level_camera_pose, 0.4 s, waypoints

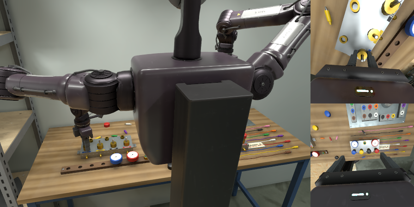R 318 329 972, 0 100 0, 98 0 21, 110. L -325 621 836, 0 100 0, 56 0 -83, 29. Base. Camera 673, 0 42 91, 100 -1 0
R580582493500600500598500521110 L419655459500600500556500417029 B500500500

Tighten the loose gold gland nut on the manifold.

L418655459500600500531500405020
